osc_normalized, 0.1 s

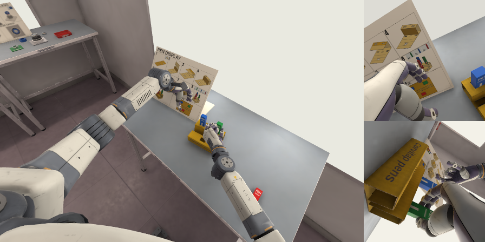R 637 -3 951, 94 -30 -17, 31 95 5, 20, tips 15 31 124, 23 65 125, 7 66 125, -10 43 56, -22 42 51. L 716 185 993, -6 -17 -98, -95 31 0, 64, tips 15 -7 124, 23 -86 125, 6 -86 125, -10 -40 66, -21 -40 59. Camera 124 23 1558, 63 19 -75, 29 -96 0

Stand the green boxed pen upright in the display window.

[0.000, 0.000, 0.000, 0.000, 0.000, 0.000, 0.89, -0.013, -0.091, 0.038, 0.010, 0.056, 0.019, -0.001, 0.040, 0.015, 0.000, 0.000, 0.000, 0.000, 0.000, 0.000, 0.000, 0.000, 0.000, 0.000, 0.000, 0.000, -0.35, 0.000, 0.000, 0.000, 0.000, 0.000, 0.000, 0.000, 0.000, 0.000, 0.000, 0.000, 0.000, 0.000, 0.000, 0.000]
